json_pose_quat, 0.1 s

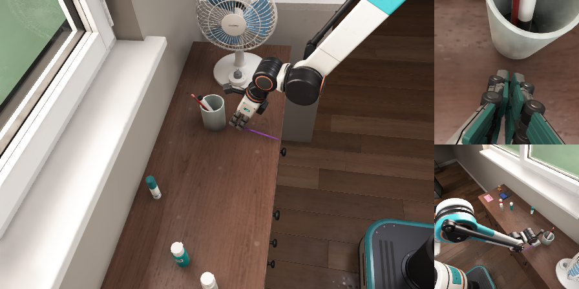R 772 -164 48, 39 -8 -92, -23 -97 -1, 5. Camera 608 588 931, 19 -58 -79, -98 -19 -9
{"arm": {"position": [0.772, -0.164, 0.048], "rotation": [0.019, 0.973, -0.115, 0.201], "gripper": 0.005}}

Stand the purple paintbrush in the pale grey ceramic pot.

{"arm": {"position": [0.763, -0.166, 0.091], "rotation": [0.011, 0.958, -0.103, 0.266], "gripper": 0.000}}
